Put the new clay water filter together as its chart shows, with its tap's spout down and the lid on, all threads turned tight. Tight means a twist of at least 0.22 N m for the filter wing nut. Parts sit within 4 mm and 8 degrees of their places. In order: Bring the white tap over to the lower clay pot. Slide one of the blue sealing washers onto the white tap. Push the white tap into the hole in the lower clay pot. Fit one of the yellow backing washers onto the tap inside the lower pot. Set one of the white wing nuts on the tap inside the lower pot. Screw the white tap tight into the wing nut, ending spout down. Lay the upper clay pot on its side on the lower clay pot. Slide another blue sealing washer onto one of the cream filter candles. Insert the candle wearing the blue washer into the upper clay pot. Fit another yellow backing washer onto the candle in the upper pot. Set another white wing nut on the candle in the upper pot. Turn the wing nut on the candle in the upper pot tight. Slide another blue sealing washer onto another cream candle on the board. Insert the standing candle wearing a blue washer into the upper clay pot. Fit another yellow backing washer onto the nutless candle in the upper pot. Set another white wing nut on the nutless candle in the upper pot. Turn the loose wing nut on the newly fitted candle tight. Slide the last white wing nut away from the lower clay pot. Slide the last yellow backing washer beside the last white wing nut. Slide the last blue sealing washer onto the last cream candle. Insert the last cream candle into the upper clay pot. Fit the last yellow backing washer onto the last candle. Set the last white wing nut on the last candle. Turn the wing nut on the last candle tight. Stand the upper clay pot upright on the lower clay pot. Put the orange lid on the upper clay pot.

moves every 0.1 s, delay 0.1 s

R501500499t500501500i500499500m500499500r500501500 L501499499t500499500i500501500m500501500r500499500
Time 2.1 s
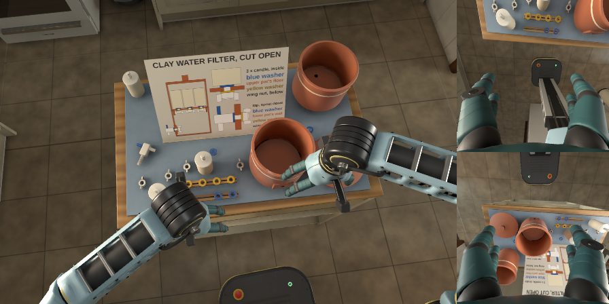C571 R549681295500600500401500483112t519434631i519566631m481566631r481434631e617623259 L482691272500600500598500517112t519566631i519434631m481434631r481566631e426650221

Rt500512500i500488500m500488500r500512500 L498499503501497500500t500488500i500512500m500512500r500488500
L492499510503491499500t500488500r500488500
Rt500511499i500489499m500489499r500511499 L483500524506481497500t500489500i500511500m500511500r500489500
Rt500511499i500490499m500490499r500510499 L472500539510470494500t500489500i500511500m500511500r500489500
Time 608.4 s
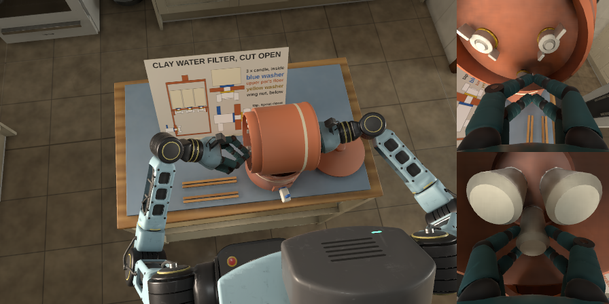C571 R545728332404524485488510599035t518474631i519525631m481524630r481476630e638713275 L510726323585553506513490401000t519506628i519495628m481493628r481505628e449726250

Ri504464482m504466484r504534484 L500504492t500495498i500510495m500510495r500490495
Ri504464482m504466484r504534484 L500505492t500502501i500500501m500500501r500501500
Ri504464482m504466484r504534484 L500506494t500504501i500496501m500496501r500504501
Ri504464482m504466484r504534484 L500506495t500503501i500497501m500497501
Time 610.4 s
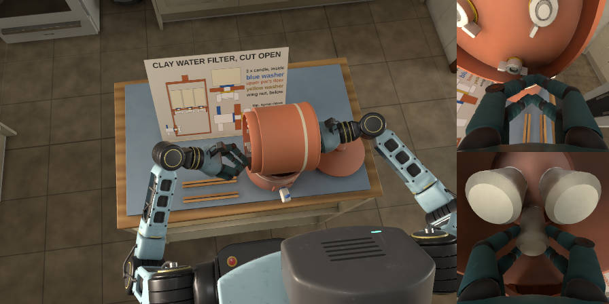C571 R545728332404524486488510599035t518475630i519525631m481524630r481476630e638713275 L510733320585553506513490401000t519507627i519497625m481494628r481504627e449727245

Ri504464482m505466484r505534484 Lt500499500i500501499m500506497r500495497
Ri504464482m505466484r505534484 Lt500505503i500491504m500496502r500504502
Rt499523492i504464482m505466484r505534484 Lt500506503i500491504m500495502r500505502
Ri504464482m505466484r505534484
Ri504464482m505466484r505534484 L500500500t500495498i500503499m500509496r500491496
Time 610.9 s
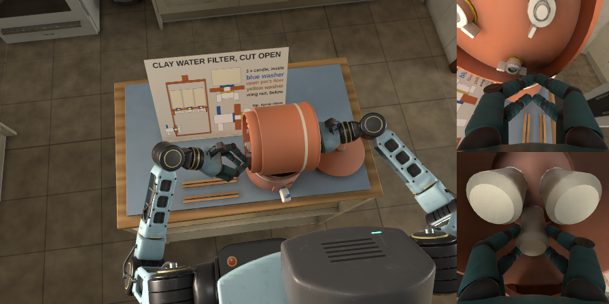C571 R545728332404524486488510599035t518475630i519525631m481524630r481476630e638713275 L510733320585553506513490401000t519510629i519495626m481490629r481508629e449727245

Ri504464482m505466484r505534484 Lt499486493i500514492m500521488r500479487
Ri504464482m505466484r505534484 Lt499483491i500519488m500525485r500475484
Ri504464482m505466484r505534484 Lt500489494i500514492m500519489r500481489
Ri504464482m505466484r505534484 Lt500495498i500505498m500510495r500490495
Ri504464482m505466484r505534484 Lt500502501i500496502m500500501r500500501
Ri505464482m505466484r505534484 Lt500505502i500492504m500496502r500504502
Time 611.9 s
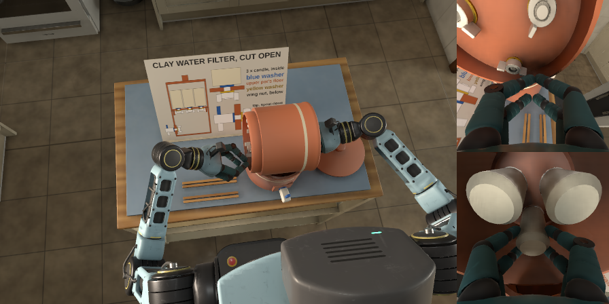C571 R545728332404524486488510599035t518475630i519525631m481524630r481476630e638713275 L510733320585553506513490401000t519510629i519496626m481491629r481507629e449727245

Ri505464482m505466484r505534484 Lt500488493i500514491m500520488r500480488
Ri505464482m505466484r505534484 Lt500496498i500504498m500510495r500490495
Ri505464482m505466484r505534484 Lt500503502i500494503m500501500r500499500
Ri505464482m505466484r505534484 Lt500506503i500490504m500496502r500504502
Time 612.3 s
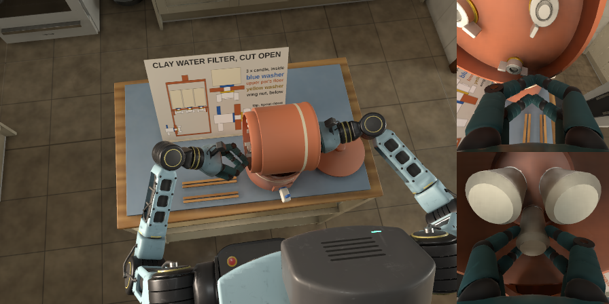C571 R545728332404524486488510599035t518474630i519525631m481524630r481476630e638713275 L510733320585553506513490401000t519508627i519497625m481494627r481504627e449727245

Ri505464482m505466484r505534484
Ri505464482m505466484r505534484 Lt500500499i500496502m500502499r500498499
Ri505464482m505466484r505534484 Lt500492496i500507496m500515492r500485492
Ri505464482m505466484r505534484 L500502502t500486491i500516488m500525484r500475483
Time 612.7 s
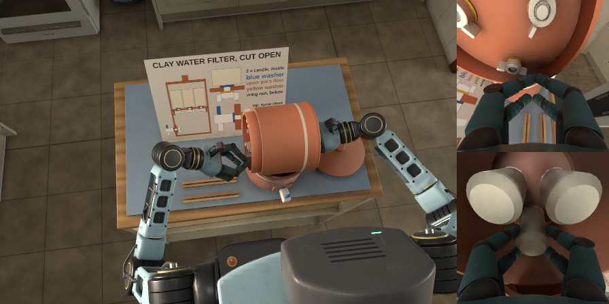C571 R545728332404524486488510599035t518475630i519525631m481524630r481476630e638713274 L510733320585553506513490401000t519510629i519496625m481491629r481507629e449727245

Ri505464482m505466484r505534484 L499503503t500488493i500515490m500522486r500478486
Ri505464482m505466484r505534484 L499504504500500499500t500495498i500506497m500513493r500487493
Ri505464482m505466484r505534484 L499505504t500502502i500496503m500503499r500497499
Ri505464482m505466484r505534484 L499505505t500506503i500489505m500496502r500504502
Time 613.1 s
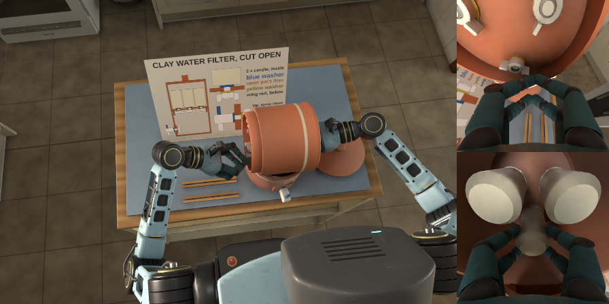C571 R545728332404524486488510599035t518474630i519525631m481524630r481476630e638713275 L510734321585553506513490401000t519508627i519498624m481494627r481504627e449727246

Ri505464482m505466484r505534484 L499505505i500490505
Ri505464482m505466484r505534484 L499504505t500500501i500497502m500499500r500501500
Ri505464482m505466484r505534484 L500504505t500490496i500513494m500513493r500487493
Ri505464482m505466484r505534484 L500503505t500482491i500525486m500524485r500476485
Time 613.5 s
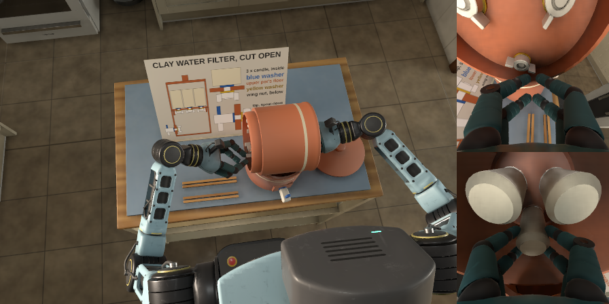C571 R545729332404524486488510599035t518474630i519525631m481524630r481476630e638713275 L510735323585552506513490401007t519512629i519489628m481490629r481507629e450727247

Ri505464482m505466484r505534484 L501503506t500483491i500524486m500523485r500477485
Ri505464482m505466484r505534484 L500502506t500490496i500515493m500516491r500484491
Ri505464482m505466484r505534484 L501501506t500497499i500505498m500507496r500493496
Ri505464482m505466484r505534484 L501501506t500503502i500496502m500497501r500503501
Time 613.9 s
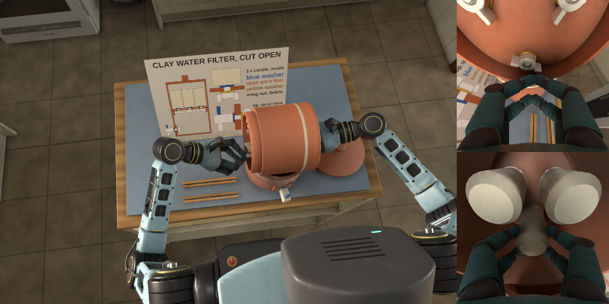C571 R545728332404524486488510599035t518474630i519525631m481524630r481476630e638713275 L510736325585552506513490401000t519506628i519496626m481493627r481504627e450727249

Ri505464482m505466484r505534484 L501500507t500504502i500494503m500496502r500505502
Ri505464482m505466484r505534484 L500500507i500495502
Ri505464482m505466484r505534484 L500500507t500496499i500505498m500506498r500494498
Ri505464482m505466484r505534484 L500500506t499487494i500518491m500519491r500481490
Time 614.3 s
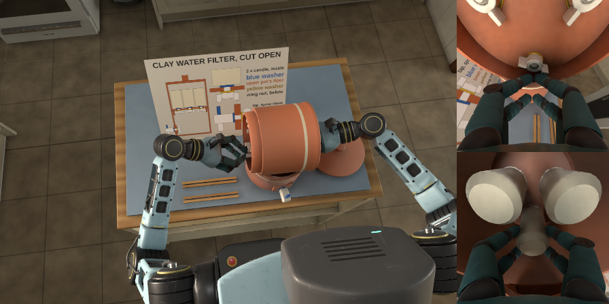C571 R545728332404524486488510599035t518474630i519525631m481524630r481476630e638713275 L510737327585552506513490401002t519510630i519492628m481490629r481508629e451727251

Ri505464482m505466484r505534484 L500499507t499482490i500524485m500526484r500474483
Ri505464482m505466484r505534484 L500498506t500487492i500519488m500521487r500480486
Ri505464482m505466484r505534484 L499497506t500493497i500510495m500511494r500489494
Ri505464482m505466484r505534484 L499497506t500500501i500501500m500502499r500498499
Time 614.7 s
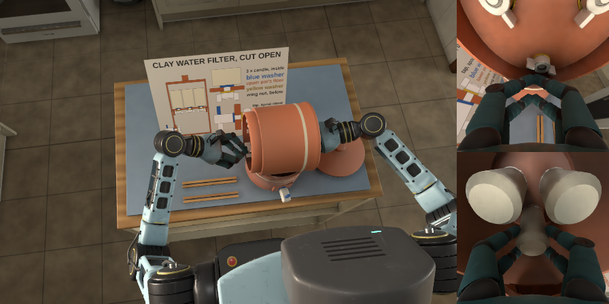C571 R545728332404524486488510599035t518474630i519525631m481524630r481476630e638713275 L510737330585552506513490401000t518506628i519496627m481494628r481504628e451727253

Ri505464482m505466484r505534484 L499497506t500504501i500495502m500496501r500504501
Ri505464482m505466484r505534484 L499496506t500503501i500495502
Ri505464482m505466484r505534484 L499494504r500502501
Ri505464482m505466484r505534484 L499493503t500492497i500510495m500511495r500489495
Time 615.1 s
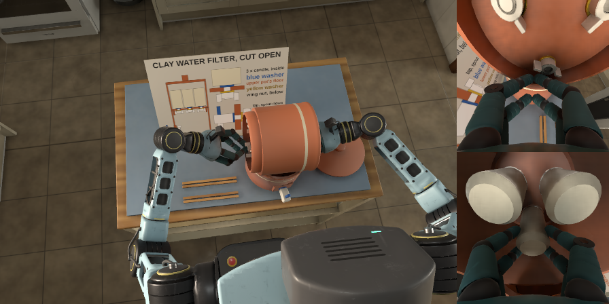C571 R545728332404524486488510599035t518474630i519525631m481524630r481476630e638713275 L510736332585552506513490401001t519510630i519493628m481491628r481507628e452726256

Ri505464482m505466484r505534484 L500493503t500484492i500522487m500523488r500477487
Ri505464482m505466484r505534484 L500493503t500483490i500524484m500524485r500476484
Ri505464482m505466484r505534484 L500493502t500490495i500516491m500517491r500483490
Ri505464482m505466484r505534484 L500492501t500496498i500506497m500507496r500492496
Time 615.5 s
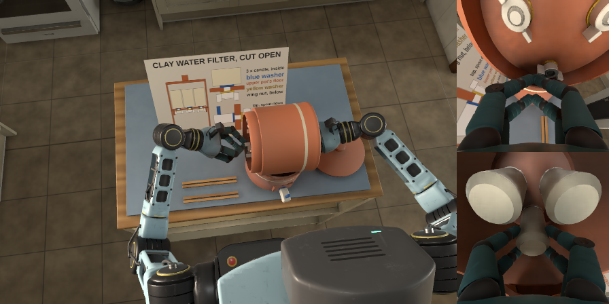C571 R545728332404524486488510599035t518474630i519525631m481524630r481476630e638713275 L510734334585552506513490401000t519506628i519496627m481494627r481504628e452726257

Ri505464482m505466484r505534484 L500491499t500503502i500496502m500497501r500502501
Ri505464482m505466484r505534484 L500491498t500504502i500495502m500496502r500504502
Ri505464482m505466484r505534484 L501491497t500502500i500498500m500499500r500501500
Ri505464482m505466484r505534484 L501491497t501492496i500512494m500513494r500488493
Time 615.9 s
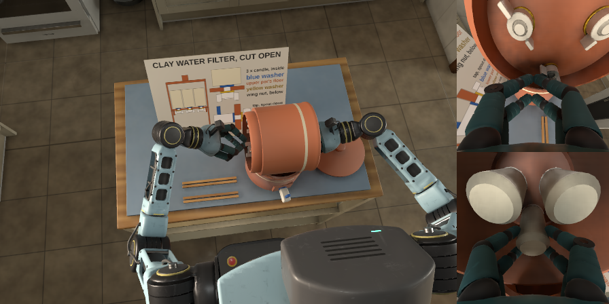C571 R545728332404524486488510599035t518474630i519525630m481524630r481476630e638713274 L510732334585552506513490401000t518508630i519493628m481491629r481506629e451725258

Ri505464482m505466484r505534484 L502492496t501485492i500523486m500524486r500476485
Ri505464482m505466484r505534484 L501493495t501486492i500523486m500523485r500477485
Ri505464482m505466484r505534484 L502494494t500492496i500514492m500515492r500485492
Ri505464482m505466484r505534484 L501494493t500499500i500505498m500505498r500495498
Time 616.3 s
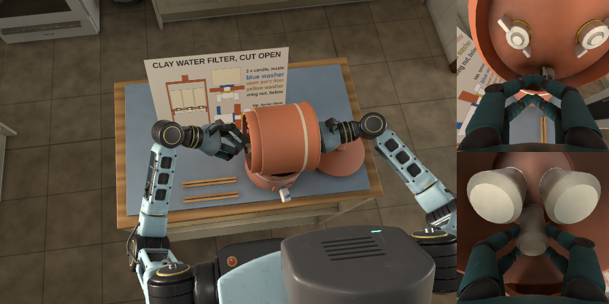C571 R545728332404524486488510599035t518474630i519525630m481524630r481476630e638713274 L510729333585552506513490401000t518505628i519495627m481494628r481504627e451725258

Ri505464482m505466484r505534484 L502494493t500505502i500496502m500496502r500504502
Ri505464482m505466484r505534484 L502495492t500505502i500496502
Ri505464482m505466484r505534484 L502496491i500498500m500498500r500502500
Ri505464482m505466484r505534484 L502497491t501494498i500512494m500512494r500488494
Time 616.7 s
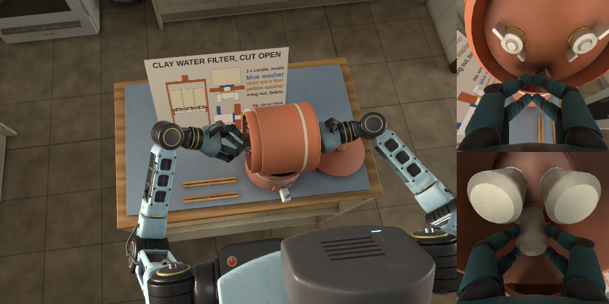C571 R545728332404524486488510599035t518474630i519525630m481524630r481476630e638713274 L510727332585552506513490401000t518507629i519492629m481491629r481507629e451725257

Ri505464482m505466484r505534484 L501498490t501486493i500523486m500523486r500477486
Ri505464482m505466484r505534484 L501499491t500486492i500523485m500524485r500477485
Ri505464482m505466484r505534484 L501499491t500492495i500516490m500517490r500484490
Ri505464482m505466484r505534484 L501499491t500498499i500507496m500507496r500493496
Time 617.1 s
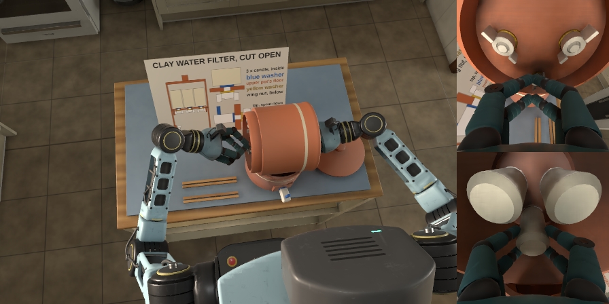C571 R545728332404524486488510599035t518474630i519525631m481524630r481476630e638713275 L511727329585552506513490401000t519505628i519494627m481494628r481504627e450726255

Ri505464482m505466484r505534484 L501500490t500505502i500497501m500497501r500503501
Ri505464482m505466484r505534484 L501500490t500506503i500496502m500496502r500504502
Ri505464482m505466484r505534484 L501501491t500505502
Ri505464482m505466484r505534484 L501501491t500497499i500507497m500507497r500493497
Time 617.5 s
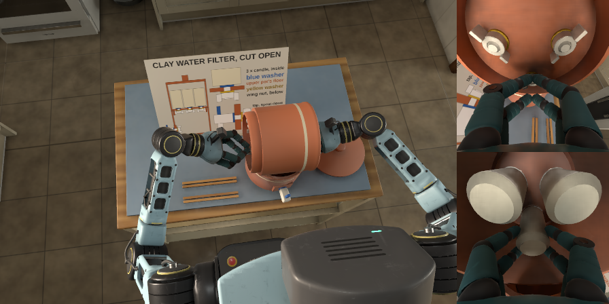C571 R545728332404524486488510599035t518474630i519525631m481524630r481476630e638713275 L511727327585552506513490401000t519507629i519492628m481491628r481507628e450726253

Ri505464482m505466484r505534484 L501503491t500488494i500520489m500520489r500481489
R500499499500500500500i505464482m505466484r505534484 L500500499500500500500t500484491i500527484m500525484r500475484
Ri505464482m505466484r505534484 L499499501m500524485
Ri505464482m505466484r505534484 L499498502t500486493i500524486r500476485
